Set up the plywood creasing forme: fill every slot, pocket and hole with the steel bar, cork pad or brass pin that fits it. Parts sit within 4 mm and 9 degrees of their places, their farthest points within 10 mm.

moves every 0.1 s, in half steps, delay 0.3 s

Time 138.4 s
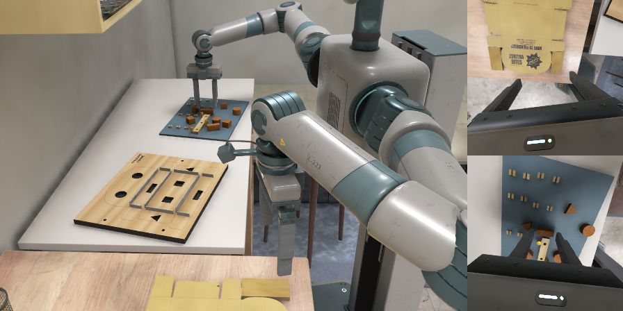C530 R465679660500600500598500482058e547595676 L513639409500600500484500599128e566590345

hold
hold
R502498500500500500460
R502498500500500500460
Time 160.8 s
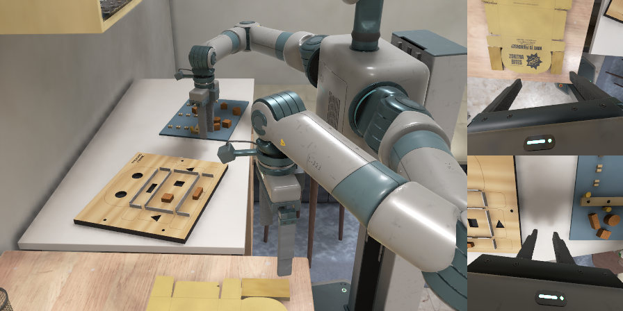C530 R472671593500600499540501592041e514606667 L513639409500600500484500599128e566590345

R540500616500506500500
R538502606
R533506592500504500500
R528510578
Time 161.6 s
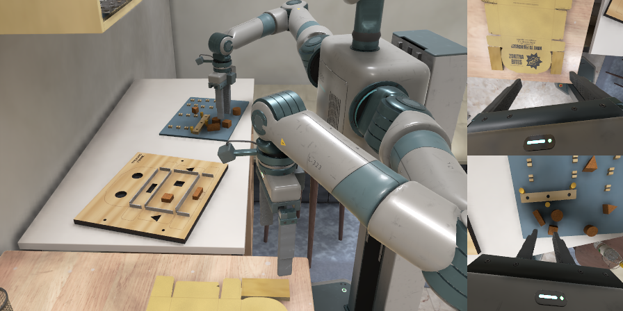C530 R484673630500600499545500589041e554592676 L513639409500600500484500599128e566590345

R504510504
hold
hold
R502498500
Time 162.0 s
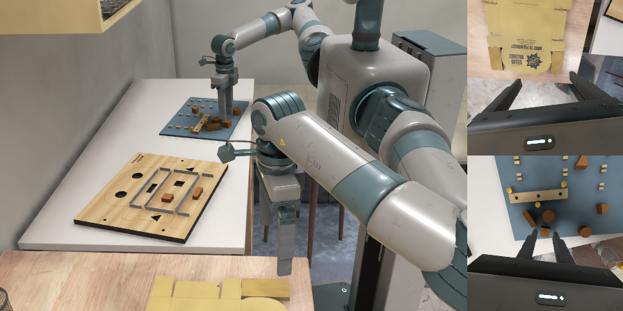C530 R485676633500600500546500589041e557592676 L513639409500600500484500599128e566590345

hold
hold
hold
R502498498
R502498496
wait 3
R502508500500500500496
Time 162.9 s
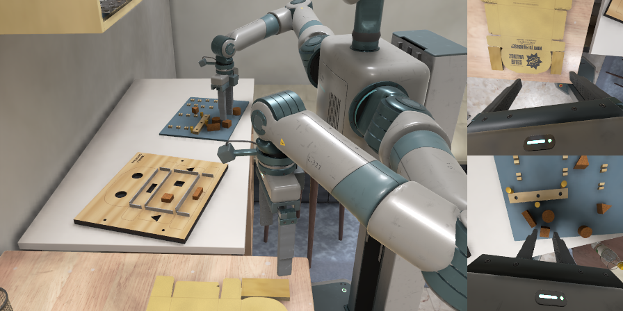C530 R485676633500600500546500589041e556592676 L513639409500600500484500599128e566590345

R502518500
R502526500
R502528500
R502522498
R502516498
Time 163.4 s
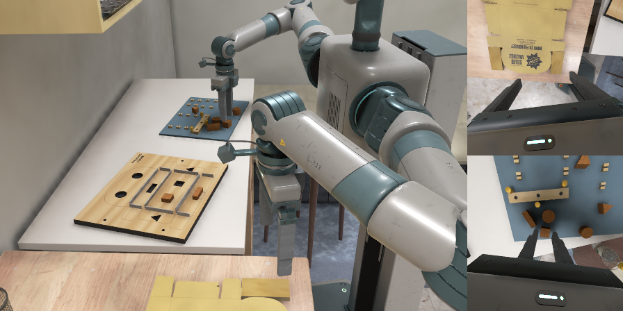C530 R485678633500600500546500589037e556592676 L513639409500600500484500599128e566590345

hold
hold
hold
R502498500500500500463
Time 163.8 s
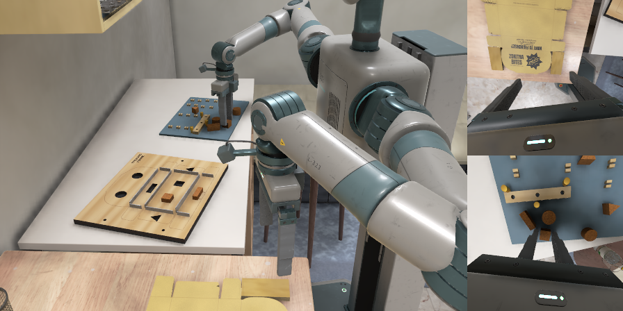C530 R485682633500600500546500589037e555593676 L513639409500600500484500599128e566590345

hold
hold
hold
hold
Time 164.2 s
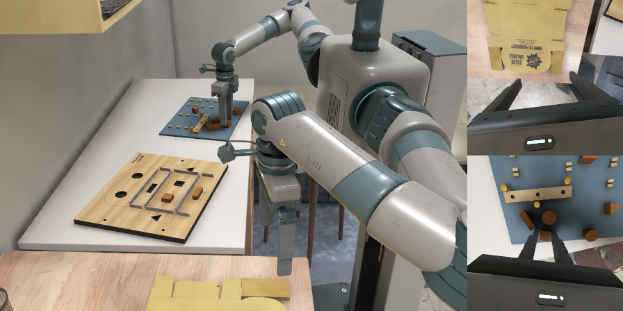C530 R485682633500600500546500589026e555593676 L513639409500600500484500599128e566590345

hold
R502484500
R502468500
R502448500
R500434494
R490436465
R478446431500498500500
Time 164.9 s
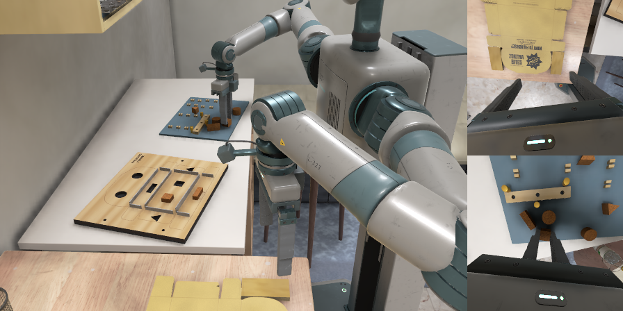C530 R485679633500600500546500589026e556592676 L513639409500600500484500599128e566590345

R468466400500494500500
R462482386500492500500
R461492378500492500500
R459496376498494500500
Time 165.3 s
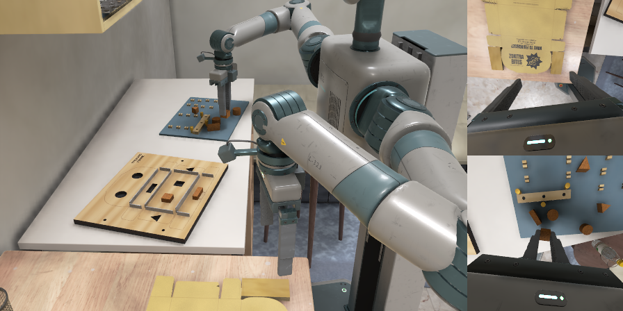C530 R483668625500600500545500589026e548595676 L513639409500600500484500599128e566590345

R459498376498494500500e354542454
R461500378498492500500
R461498378500492500500
R461498378500492500500
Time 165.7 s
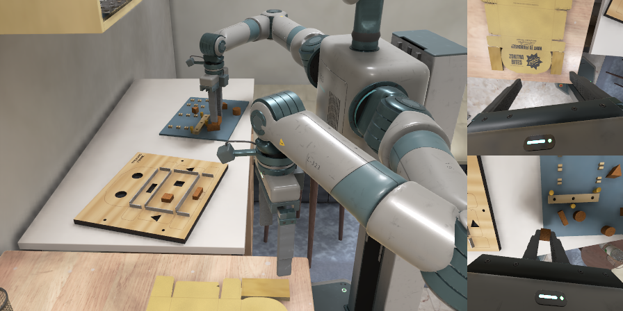C530 R475667604500600500541500591026e523603670 L513639409500600500484500599128e566590345

R459498376500494500500
R459498376498494502500
R459498376498494502500e384520397
R459498378500492502500e392516394
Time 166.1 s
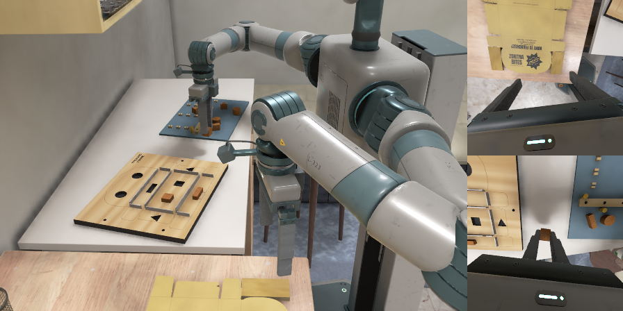C530 R468667582500600500537500593026e498610657 L513639409500600500484500599128e566589345

R461498378500492500500e400512390
R461502380500492500500
R462506386498494502500
R466514398498494502500
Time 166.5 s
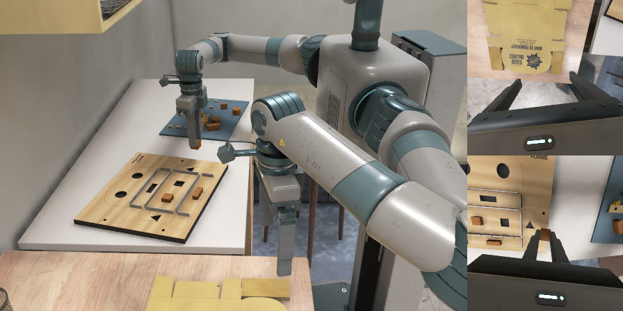C530 R460667559500600500533500594026e477613638 L513639409500600500484500599128e566589345

R473522416
R480530435
R488536461500498502500
R495536482
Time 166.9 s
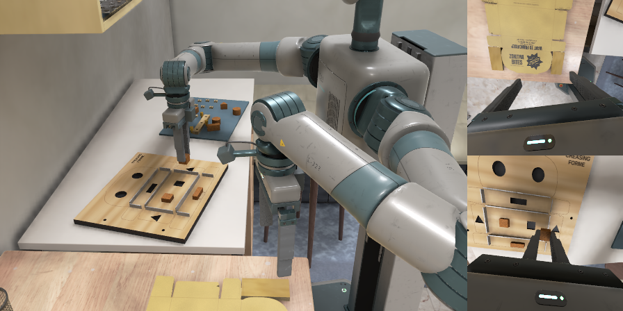C530 R453669539500600500529500596026e466616620 L513639409500600500484500599128e566589345

R498530496
R500520500
R502512502
hold
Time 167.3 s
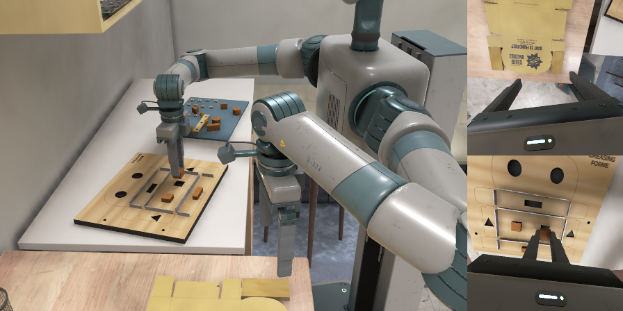C530 R451675532500600500528500596026e464619615 L513639409500600500484500599128e566590345

hold
hold
hold
hold
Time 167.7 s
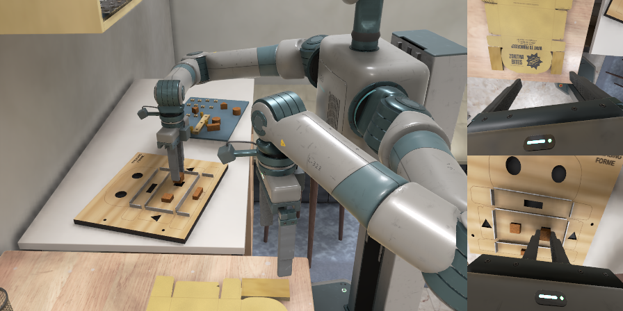C530 R451678532500600500528500596026e464621615 L513639409500600500484500599128e566590345

R502498504
hold
R502498504
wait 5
R500502502
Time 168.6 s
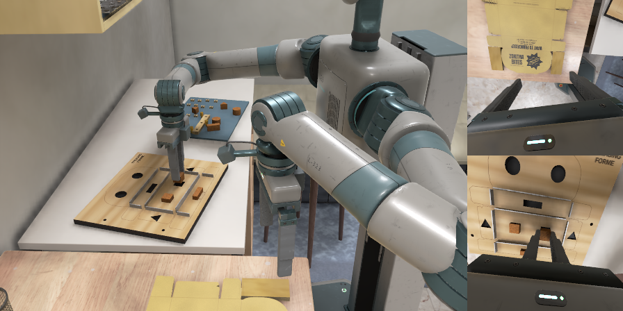C530 R451677532500600500528500596026e464620615 L513639409500600500484500599128e566590345

R500506502
R502510502
R502510502
R502512502
R502514502
R502518502
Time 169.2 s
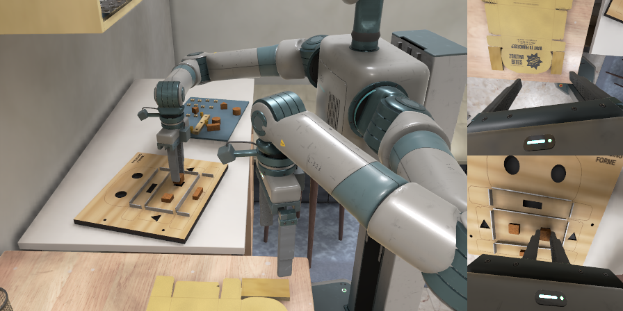C530 R451679532500600500528500596026e464621615 L513639409500600500484500599128e566590345

R502522502
R502524502
R502526502
R502520502
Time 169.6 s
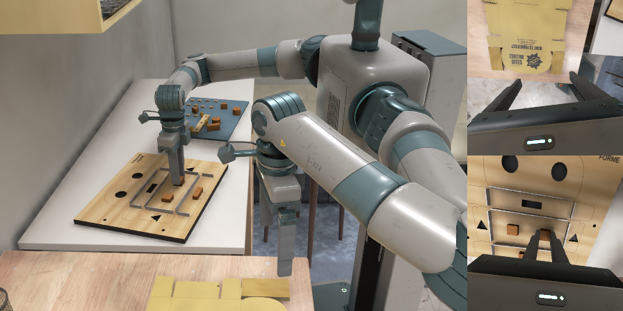C530 R451682532500600500528500596026e465623615 L513639409500600500484500599128e566590345

hold
hold
R502510502
R502500502500500498510
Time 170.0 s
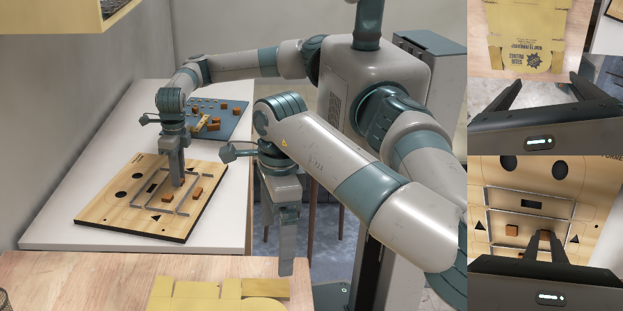C530 R451683532499600500528500596026e465624615 L513639409500600500484500599128e566589345

R502498502500500498505
hold
hold
R502492502
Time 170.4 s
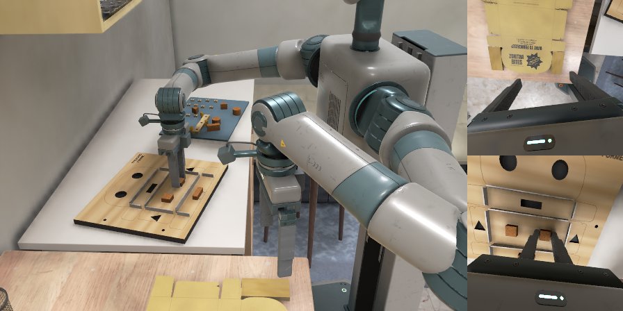C530 R450684532500600500528500596031e465624615 L513640409500600500484500599128e566590345

R502482502
R502468504
R503452514500504500500
R508444531500510500531
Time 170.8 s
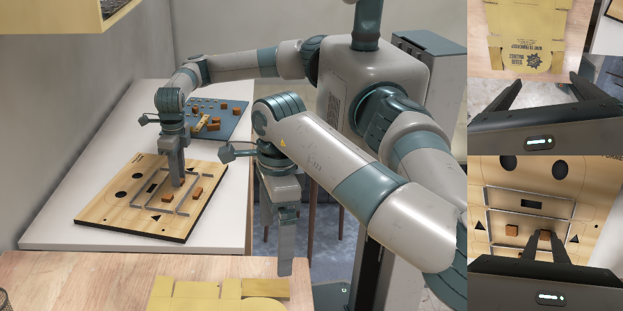C530 R451682532500600500528500596031e465623615 L513639409500600500484500599128e566590345

R517448563500520500500
R525460594500530500500
R529478620500538500500
R533488632500542500500
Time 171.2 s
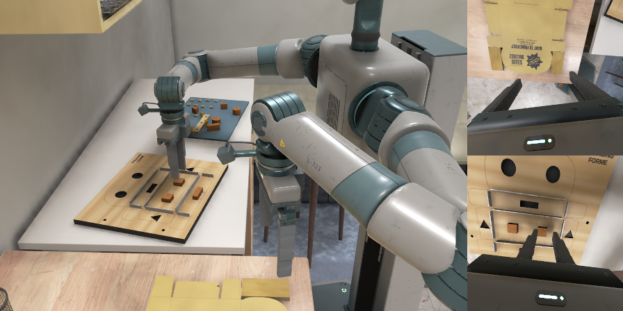C530 R452673537500600500533500594062e466618620 L513639409500600501484500599128e566590345

R534496636500544500500
R535498634500544500500e602476614
R533500634500544500500
R535500634500544498500
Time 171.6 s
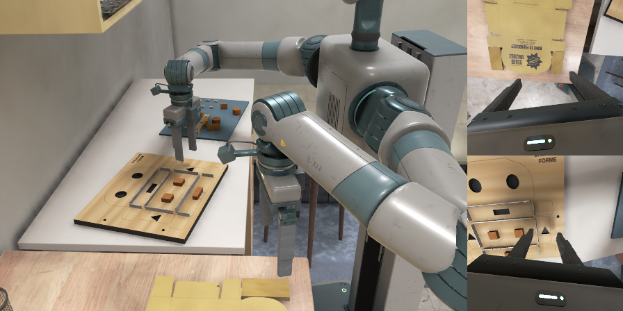C530 R457670559500600500555500583062e480615640 L513639409500600500484500599128e566590345

R535500634500544498500
R535498634500544498500
R533498634502544500500
R533498632502542500500
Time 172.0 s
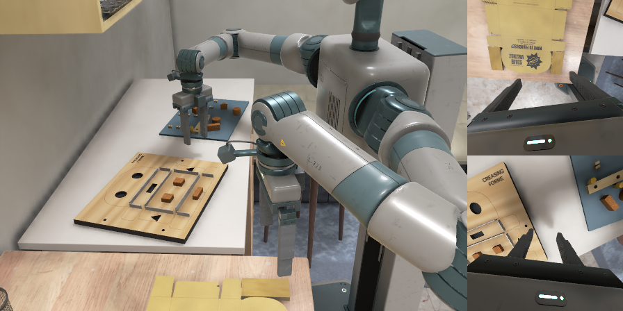C530 R463671583500600499576501565062e501610659 L513639409500600500484500599128e566590345

R531500624502540500500
R530504614500538500500
R525506598500532500500
R521510583502526500500
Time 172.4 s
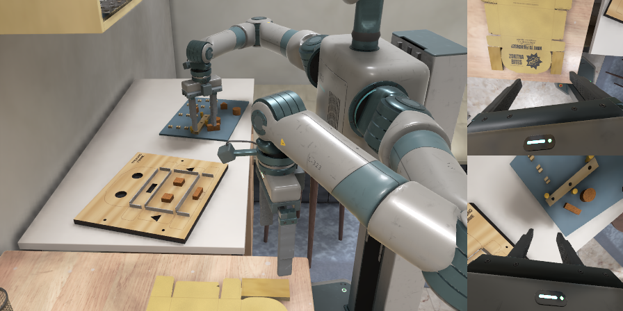C530 R468671607500600500590500543062e524603671 L513639409500600500484500599128e566590345

R517514563502520500500
R514518545502516500500
R509518527
R505514514500504500500
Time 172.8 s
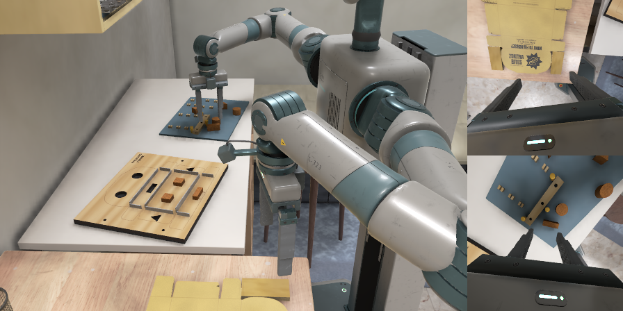C530 R472673622500600500597500526062e539598675 L513639409500600500484500599128e566590345

hold
R502502502
hold
hold
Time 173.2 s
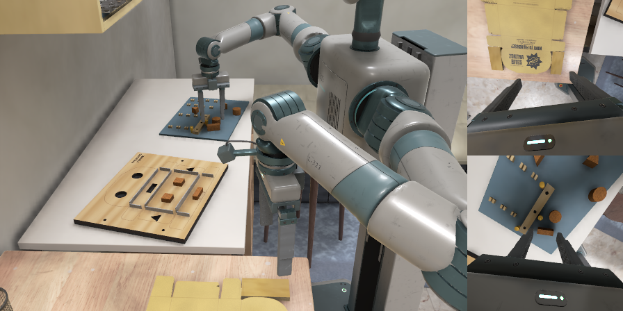C530 R473676626500600500598500522062e541597675 L513639409500600500484500599128e566590345

hold
hold
R502500496
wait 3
R502508498500500500496
R504518498
